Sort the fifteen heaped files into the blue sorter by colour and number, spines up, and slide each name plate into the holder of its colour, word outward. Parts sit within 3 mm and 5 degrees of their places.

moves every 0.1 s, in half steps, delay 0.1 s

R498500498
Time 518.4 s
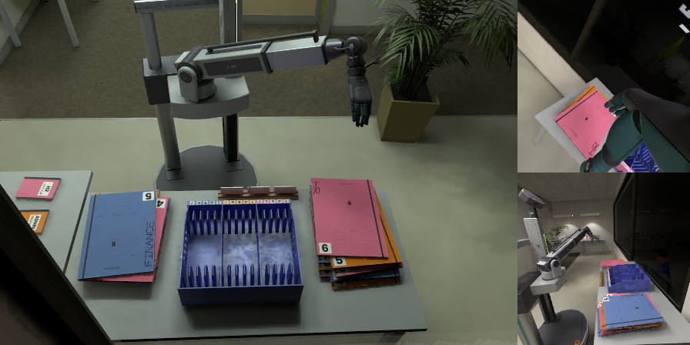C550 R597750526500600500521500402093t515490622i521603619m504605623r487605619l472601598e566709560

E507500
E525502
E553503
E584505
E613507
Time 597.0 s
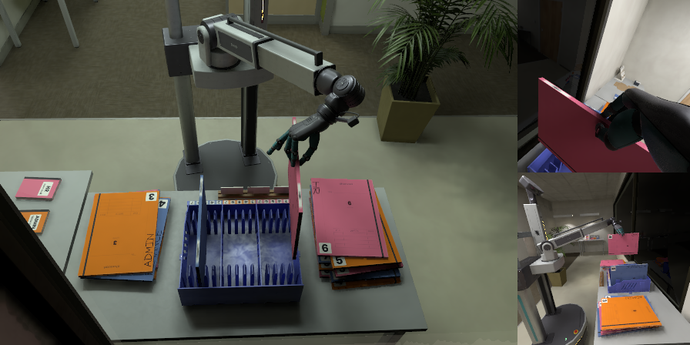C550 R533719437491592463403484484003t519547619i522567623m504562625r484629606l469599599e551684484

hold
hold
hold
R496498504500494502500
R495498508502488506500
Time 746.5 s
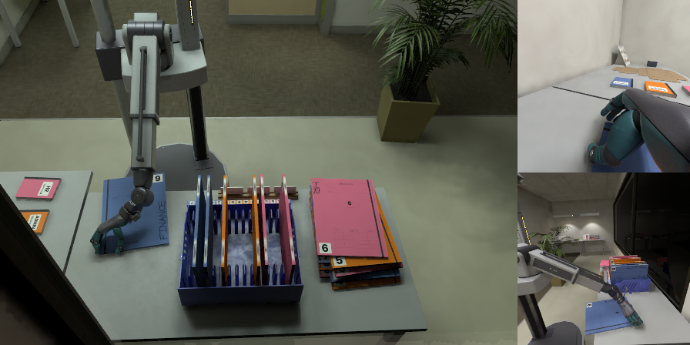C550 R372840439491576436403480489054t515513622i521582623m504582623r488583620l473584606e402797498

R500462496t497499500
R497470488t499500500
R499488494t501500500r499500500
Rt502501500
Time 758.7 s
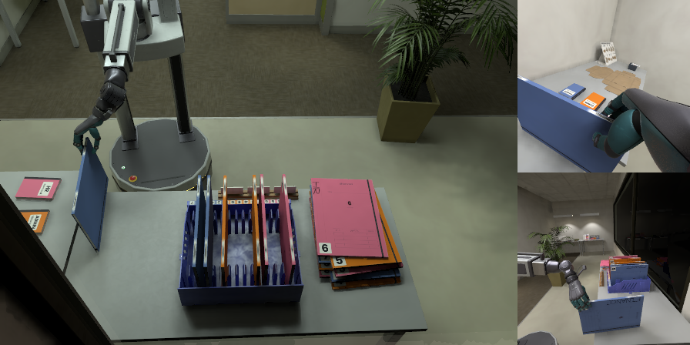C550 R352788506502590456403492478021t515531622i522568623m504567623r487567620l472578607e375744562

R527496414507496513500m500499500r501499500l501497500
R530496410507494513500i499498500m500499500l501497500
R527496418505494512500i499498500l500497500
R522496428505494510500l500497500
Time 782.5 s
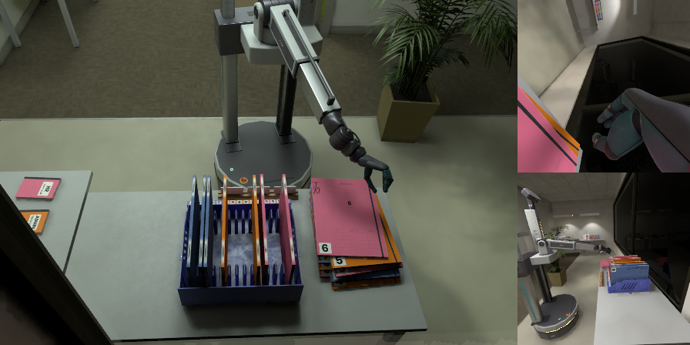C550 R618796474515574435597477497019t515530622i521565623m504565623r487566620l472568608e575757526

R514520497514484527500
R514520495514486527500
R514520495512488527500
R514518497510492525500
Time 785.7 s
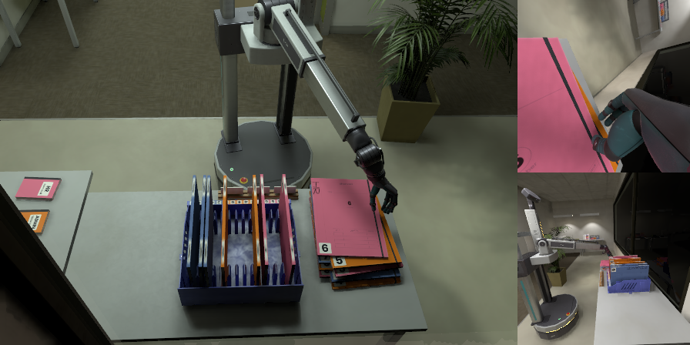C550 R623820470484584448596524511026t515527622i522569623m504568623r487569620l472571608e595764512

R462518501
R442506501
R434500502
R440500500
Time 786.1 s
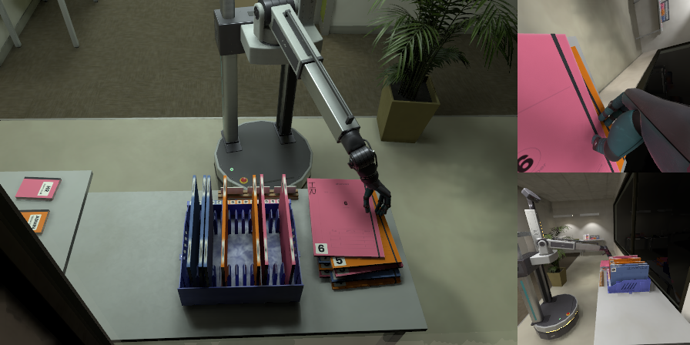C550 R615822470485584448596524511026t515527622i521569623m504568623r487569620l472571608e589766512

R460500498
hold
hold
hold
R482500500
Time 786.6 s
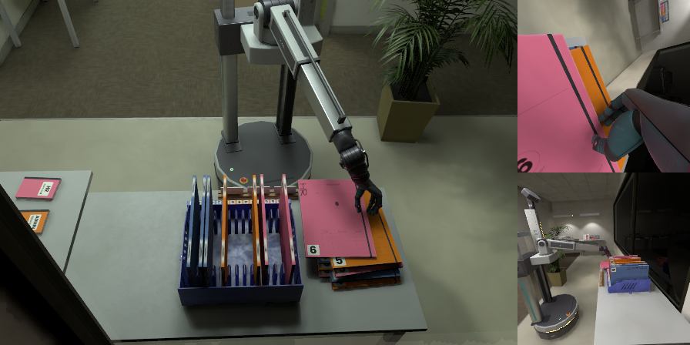C550 R609822471485584448596524511026t515527622i521568623m504568623r487569620l472571608e582766513

R466500501
R456500500
R462498501
R486478505498504496500i500497500
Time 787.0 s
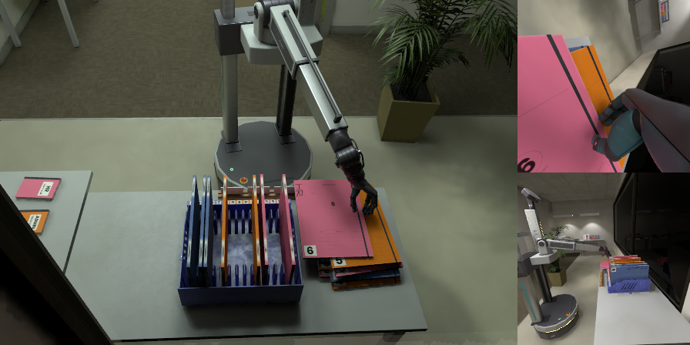C550 R602822471485584448596524511026t515527622i521569623m504568623r487569620l472571608e575765513

R507458513497508490500
R511464529494520477500i500499500
R506482543489530467500i500501500
R495494552488534461500
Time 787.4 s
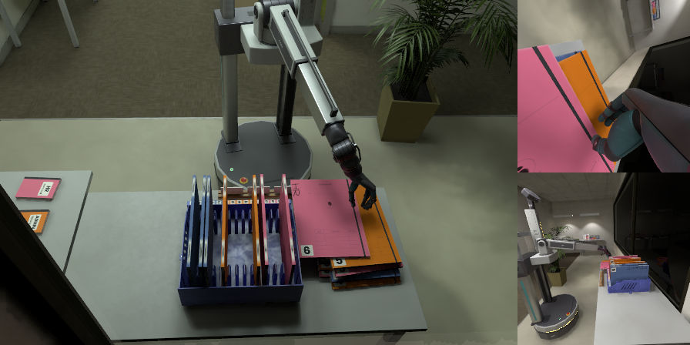C550 R603816475489584447599513500025t515527622i521567623m504568623r487569620l472571608e573763524

R485496553488536459500
R471498552488536457500
R457496550488536457500
R443496551488536457500
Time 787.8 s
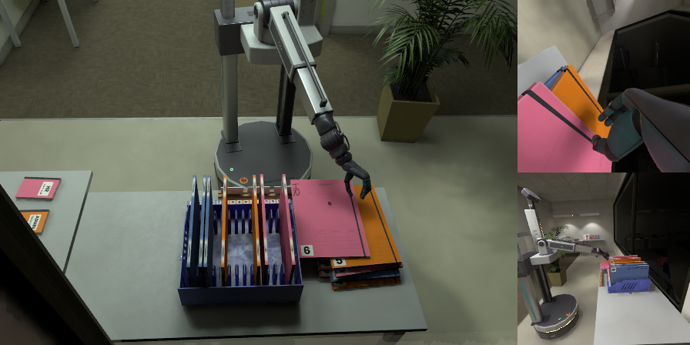C550 R600815486499580441595482475026t515527622i521568623m504568623r487569620l472571608e564770545

R437498550488536459500
R437500546489534463500
R440500543489532465500
R442500543489532465500
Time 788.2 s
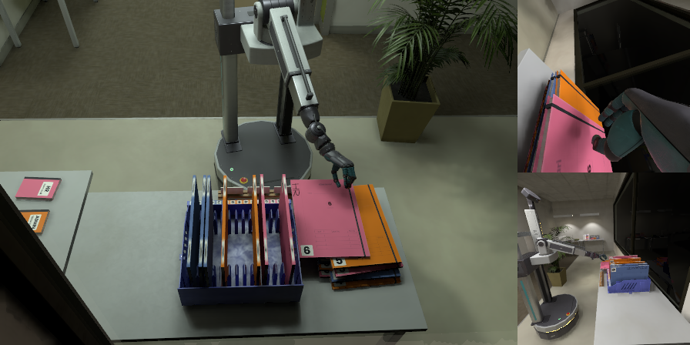C550 R588813496506575434577454455026t515527622i521568623m504568623r487569620l472571608e554778563

R440500545489532463500
R438498544490534461500
R436498544488536461500
R434498546488538461500
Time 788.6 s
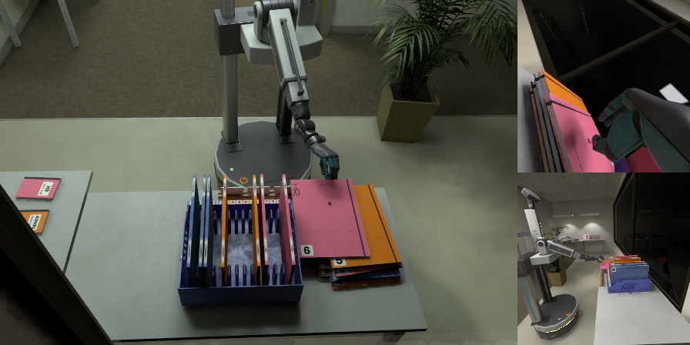C550 R576812506509567426549433445026t515527622i521568623m504568623r487569620l472571608e549785579

R431498548488538461500
R437498546489536463500
R448500537491532469500
R464500525494522477500
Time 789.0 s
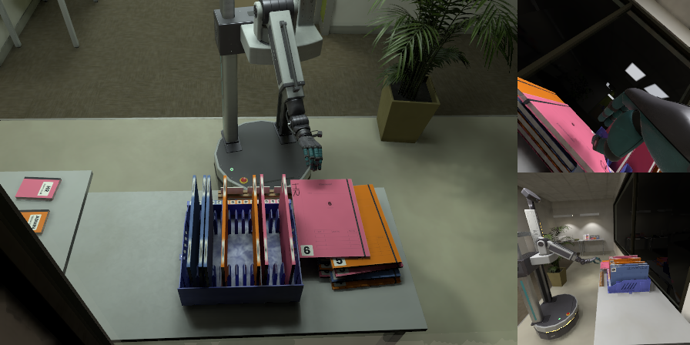C550 R563811516507558419514419443026t515527622i521568623m504568623r487569620l472571608e547790592

R481502510497512490500
hold
hold
hold
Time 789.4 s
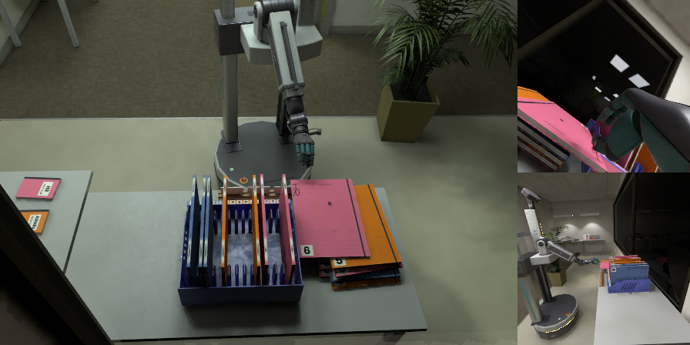C550 R559811518505556417503417444026t515527622i521568623m504568623r487569620l472571608e547791593

hold
hold
R500502498
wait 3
B499497500
B495489500
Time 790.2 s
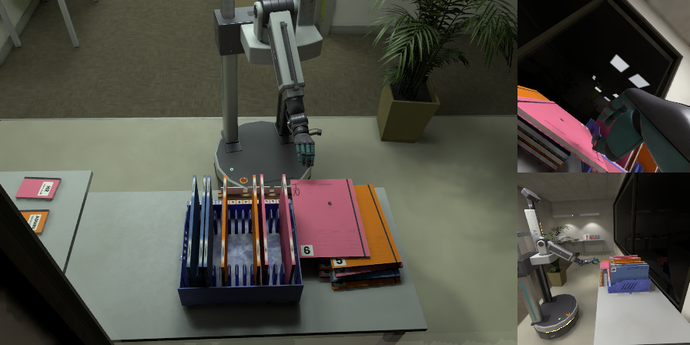C550 R559812518505556417504417444026t515527622i521568623m504568623r487569620l472571608e547791593

B491480500
B491477500
B494483500
hold
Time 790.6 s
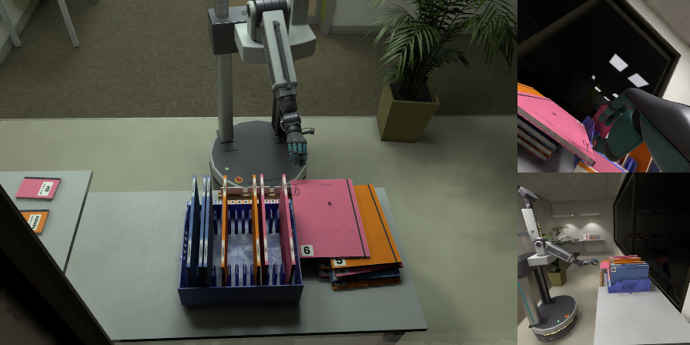C550 R550811520505556417503417444026t515527622i521568623m504568623r487569620l472571608e538791595

hold
hold
hold
hold
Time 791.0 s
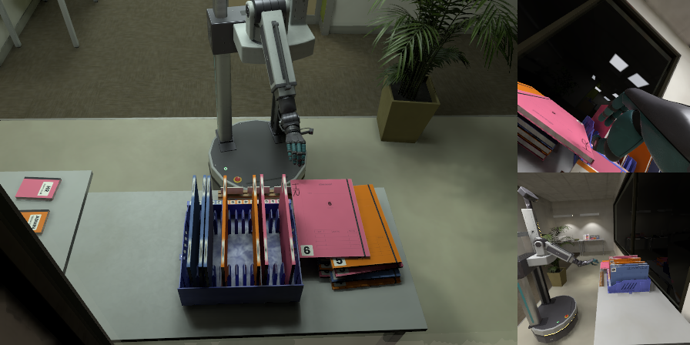C550 R551812520505556417504417444026t515527622i521568623m504568623r487569620l472571608e538791595

hold
hold
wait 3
R522494500499488510500t500496500i500504500m500504500r500503500l500503500
R548486500500476520500t500493500i500507500m500507500r500507500l501506500
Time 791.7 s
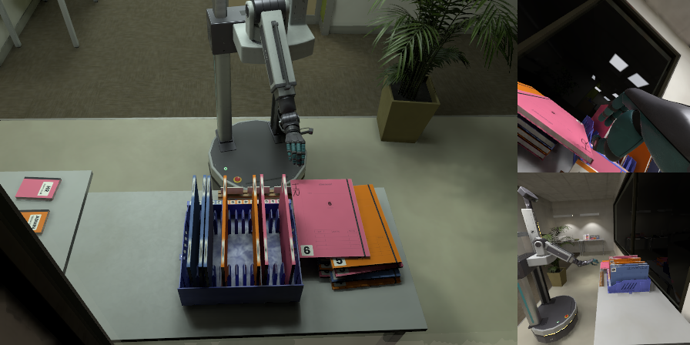C550 R551811520505556417505417444026t515527622i521568623m504568623r487569620l472571608e538790595

R566480500499466528500l500506500
R570474498499460534500
R556474499499456536500t500498500
R536474499499454536500
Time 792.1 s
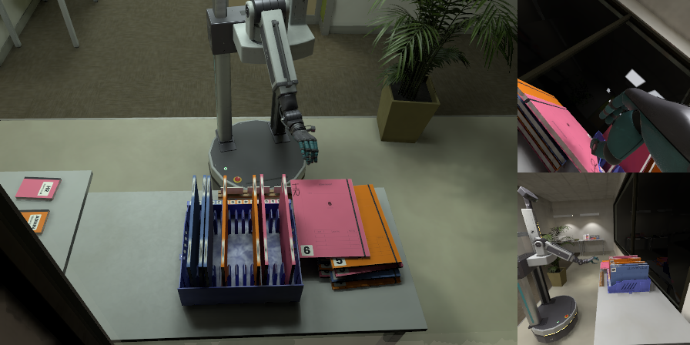C550 R565807520513558419536422450039t515521622i521575623m504575623r487575620l472577607e539784592

R510474499499454536500
R492476497501458534500
R482480496501464530500
R482484496502470524500
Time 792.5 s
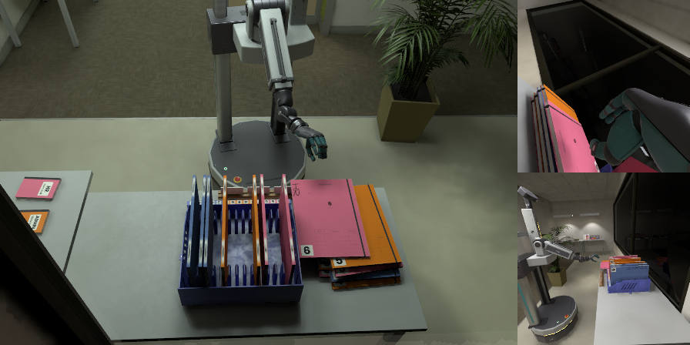C550 R567802520521562424568435466040t515520622i521575623m504575623r487576620l472577607e530774586

R488490497501482514500
hold
hold
hold
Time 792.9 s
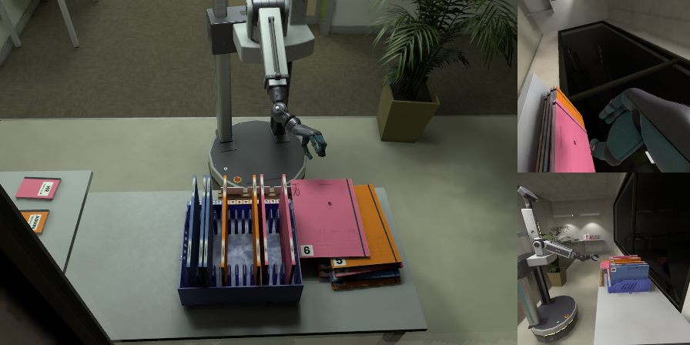C550 R565800520524564427577441474040t515520622i521575623m504575623r487576620l472577607e527772583

B502501500
B507504500
B515510500
B524515500
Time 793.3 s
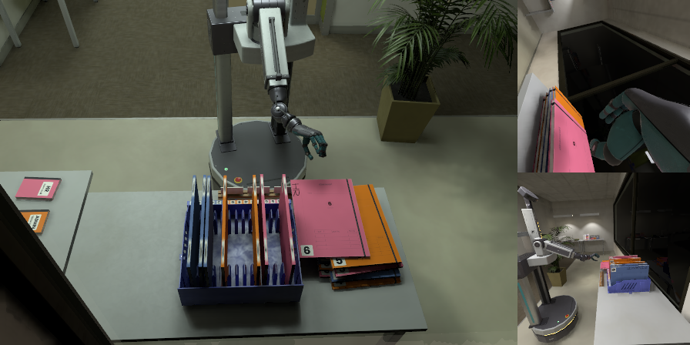C550 R567800518524564427576441474040t515520622i521575623m504575623r487576620l472577607e530772581

B532520500
B540524500
B546528500
B551532500
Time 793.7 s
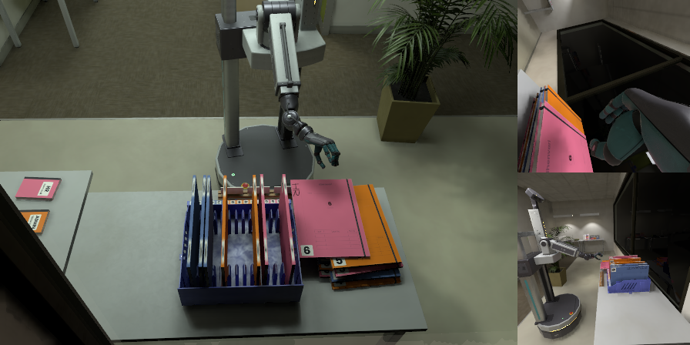C550 R581800504524564427576441474040t515520622i521575623m504575623r487576620l472577607e543772567

B555535501
B558536501
B560537500
B561538500
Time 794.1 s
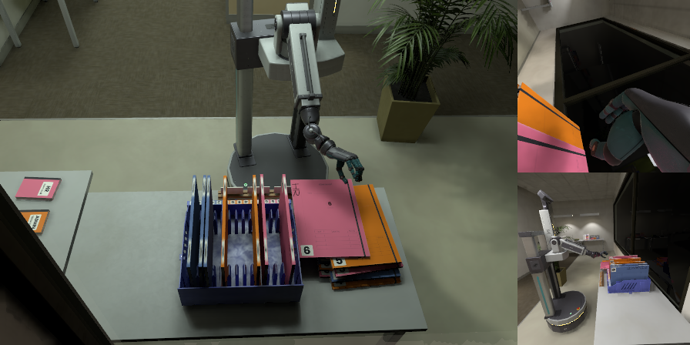C550 R601800484524564427576441474040t515520622i521575623m504575623r487576620l472577607e563772548

R500502498 B560537500
B558536500
B555534500
B550531500
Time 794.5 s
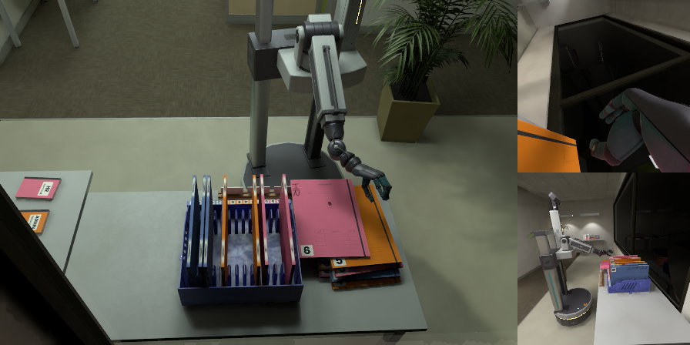C550 R619800466524564427576441474040t515520622i521575623m504575623r487576620l472577607e579772532

B545528500
B539524500
B532519500
B523514500
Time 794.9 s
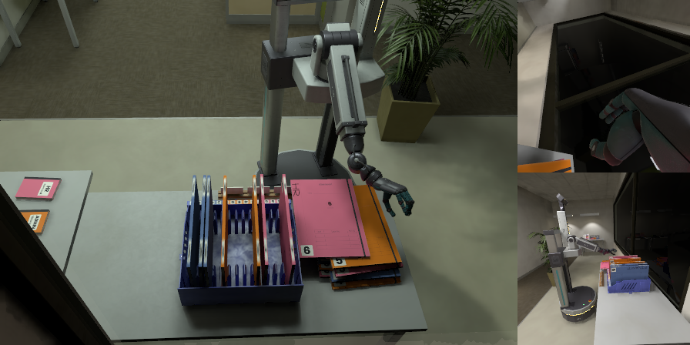C550 R635801450524564427577441474040t515520622i521575623m504575623r487576620l472577607e597772513

B514509500
hold
hold
hold
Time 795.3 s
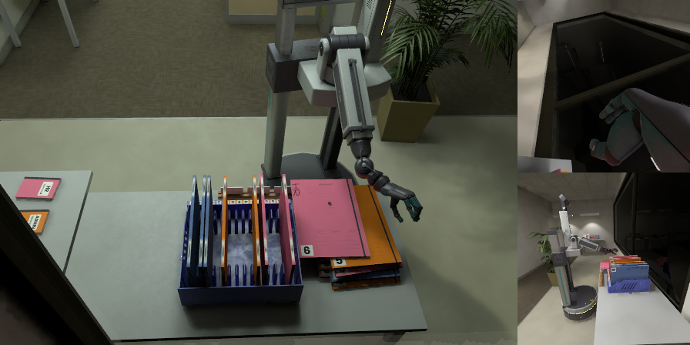C550 R638800447524564427576441474040t515520622i521575623m504575623r487576620l472577607e600772510

hold
hold
hold
hold
R478506482499488510500t500497500i500503500m500504500r500503500l500504499
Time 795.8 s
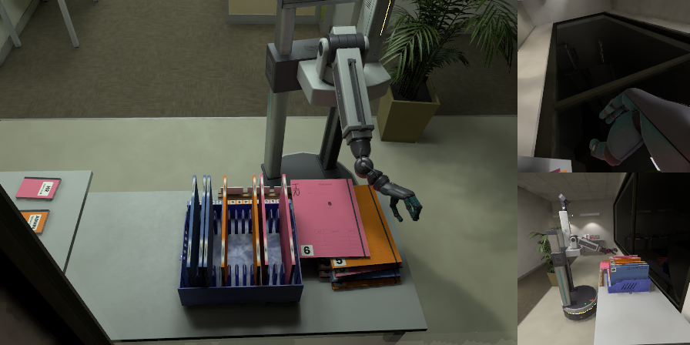C550 R638800447524564427576441474040t515520622i521575623m504575623r487576620l472577607e600772510

R453512465500476520500t500493500i500507500m500507500r500507500l500507499
R432516450499466530500
R425518443501460534500m500504500
R419522440501458536500
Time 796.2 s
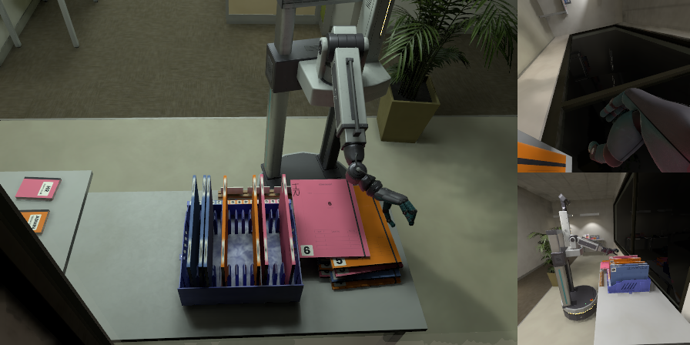C550 R628803440527567431588454490052t515514622i521581623m504581623r487582620l472583606e587770494

R417522440500458538500
R419520442500458538500
R421522442501458536500
R434536450501464530500
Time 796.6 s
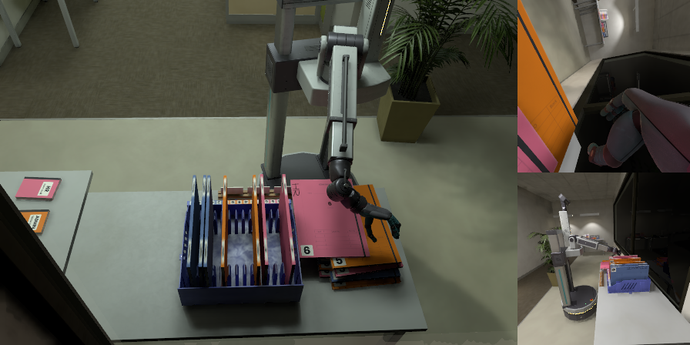C550 R611808429528575440596479519054t515513622i521582623m504582623r487582620l472584606e572766471

R449552461500474524500
R474560477501486514500
R489558493501494506500
R489544515
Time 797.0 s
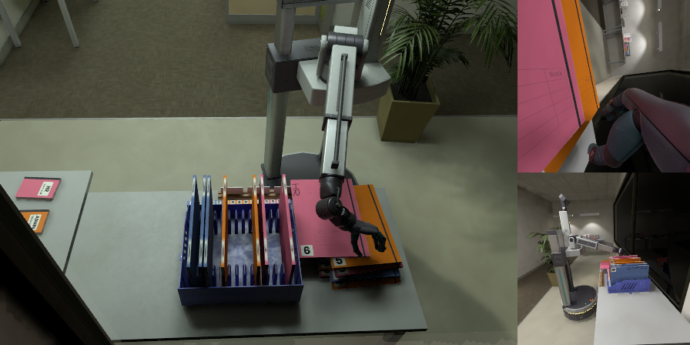C550 R602819423527579444593492535054t515513622i521582623m504582623r487582620l472584606e567773461

R479526532
R474512546
R474500544
R484478521
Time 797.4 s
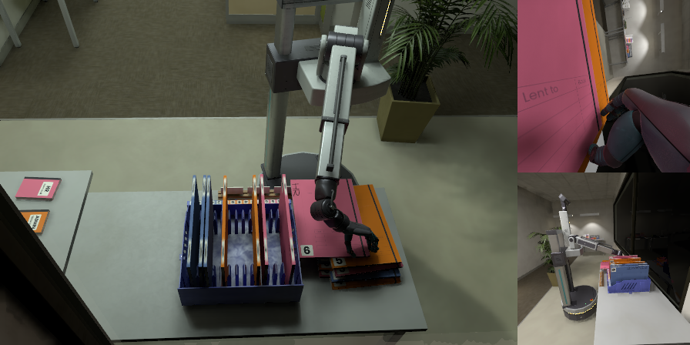C550 R598823430527579444593493535054t512513622i521582623m504582623r487582620l472584606e563775469

R496460496t503500500
R505468488
hold
hold
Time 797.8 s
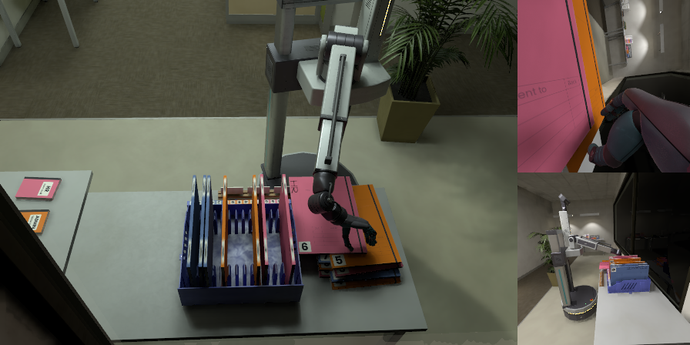C550 R597818430527579445593493535054t515513622i521582623m504582623r487582620l472584606e563770468

hold
R504498504499512490500t500503500i500496500m500496500r500497500l500497501
R509496509500526478500t500506500i500493500m500493500r500493500l501493501
R515496513501536468500t500509500i500490500m500490500r500490500l501490502
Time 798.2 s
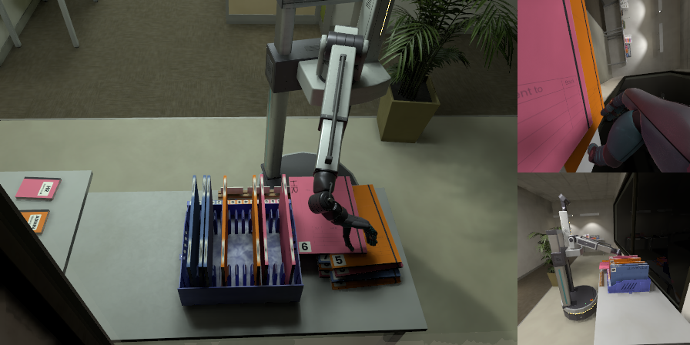C550 R598817431527577443595488530051t515514622i521580623m504580623r487581620l472582606e563772472

R519496516501542464500t500509500i500489500m500489500r500489500l500490501
R520494518502544462500t500507500i500495500m500495500r500495500
R520494518500544462500t500505500i500496500m500496500r500496500
R520496518500544462500t500499500i500498500l500499500
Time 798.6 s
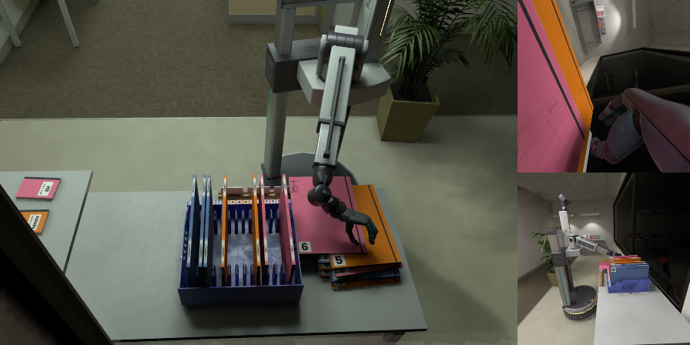C550 R602816434528571435593464501031t515524622i521570623m504570623r487571620l472571608e566779487

R521496516500544462500t501508498i500492499m500495499
R521494516499544464500t500501500i500499500m500499500
R521494516499544464500t500505499i500498499m500499499
R521494516500544462500t499499501i500503500m500502500
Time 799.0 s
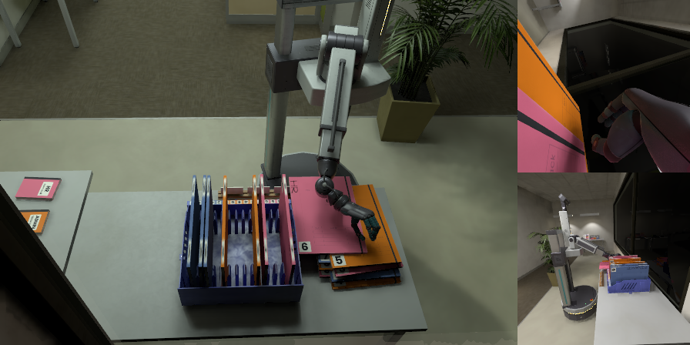C550 R606814437524564427576440473023t516528621i521566623m504567623r487569620l472571608e575785502

R521494516500544462500
R521494516502544462500
R523494516501544464500
R523494514499544464500
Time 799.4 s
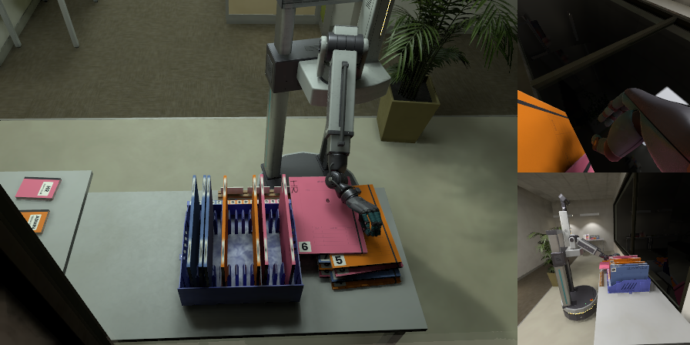C550 R610812440517559421544424453025t515527622i521568623m504568622r487569620l472571608e588789513

R523494514499544464500
R519496512501538468500
R515498509500530476500
R510498503499518488500
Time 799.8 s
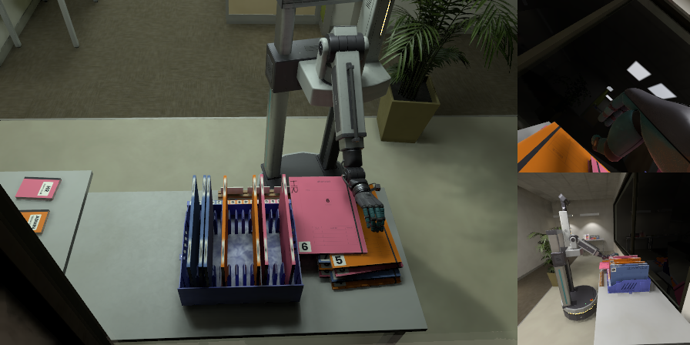C550 R613811444508556418509417444026t515527622i521568623m504568622r487569620l472571608e602791519

hold
hold
hold
hold
hold
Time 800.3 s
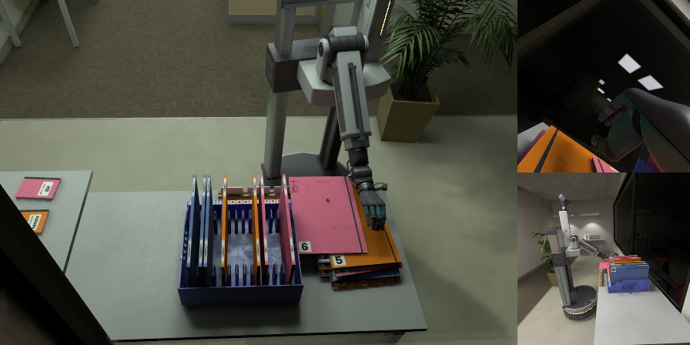C550 R614811444505556417503417444026t515527622i521568623m504568622r487569620l472571608e604791519

B496498500
B488494500
B479490500
B470485500
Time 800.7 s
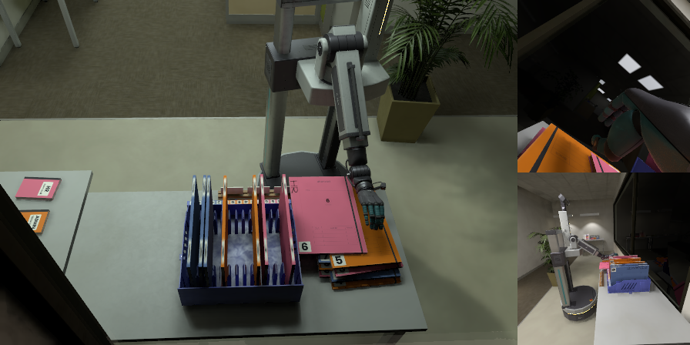C550 R611811447505556417504417444026t515527622i521568623m504568622r487569620l472571608e600791523

B462481500
B454477500
B449475500
B444472500
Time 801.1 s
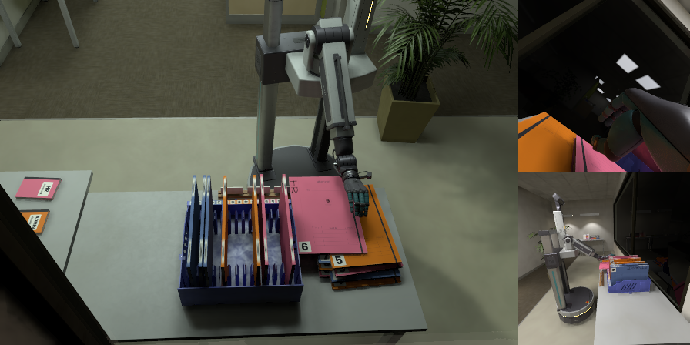C550 R598811463505556417504417444026t515527622i521568623m504568622r487569620l472571608e587791539

B440470501
B437468501
B435468500
B436469500
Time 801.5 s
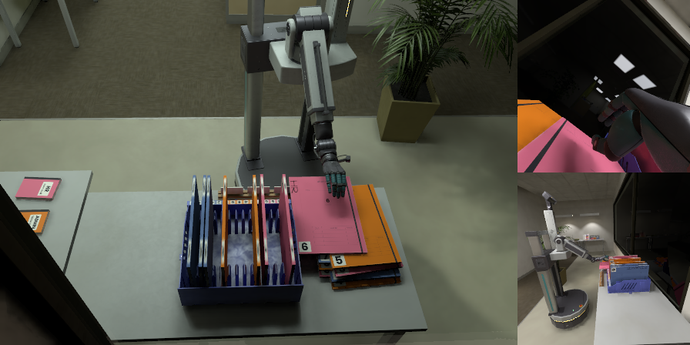C550 R580811486505556417504417444026t515527622i521568623m504568622r487569620l472571608e569791561

B438469500
B441471500
R498502498 B446473500
B451476500
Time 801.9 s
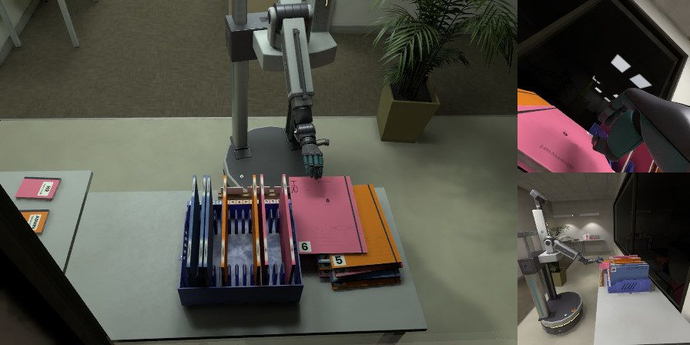C550 R562811508505556417504417444026t515527622i521568623m504568622r487569620l472571608e551791583

B458479500
B465483501
B474486501
B483491500
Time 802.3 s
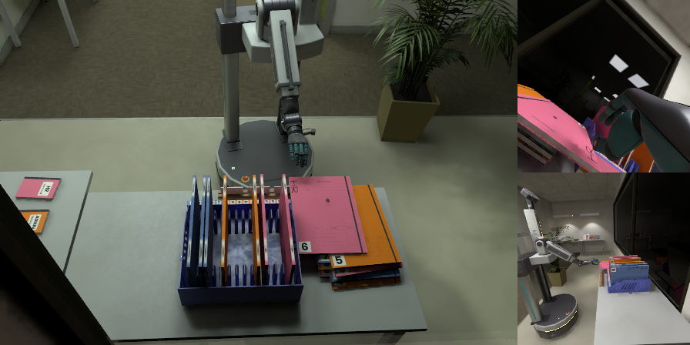C550 R551811521505556417504417444026t515527622i521568623m504568622r487569620l472571608e541791596

B492496500
hold
hold
hold
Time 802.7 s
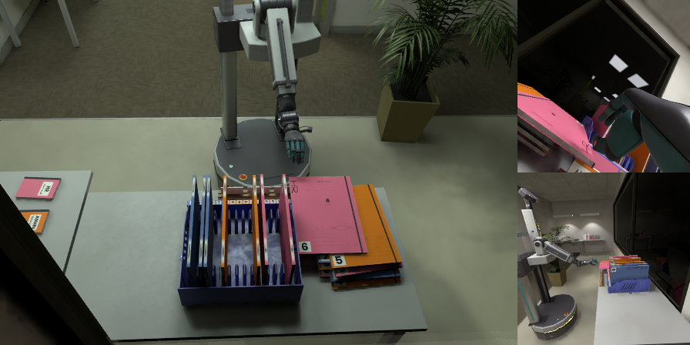C550 R550811522505556417504417444026t515527622i521568623m504568622r487569620l472571608e539791598

hold
hold
hold
hold
R500534496
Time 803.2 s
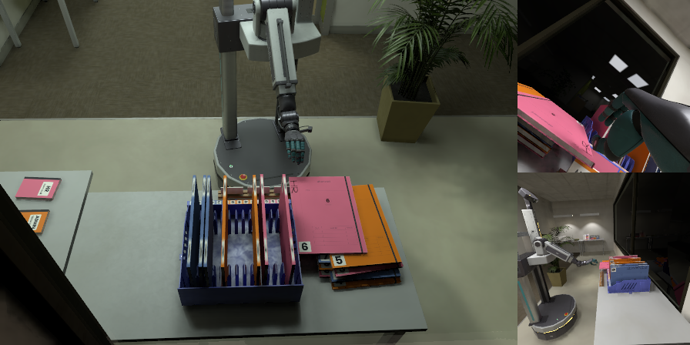C550 R550811522505556417504417444026t515527622i521568623m504568622r487569620l472571608e539791598

R501568492
R502576478
R504562462
R503538446
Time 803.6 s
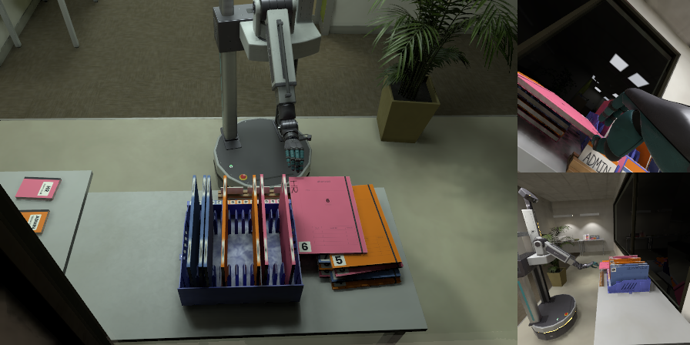C550 R551825518505555417504417445026t515527622i521568623m504568622r487569620l472571608e540803593

R504514440
R502500454
R502498474
hold
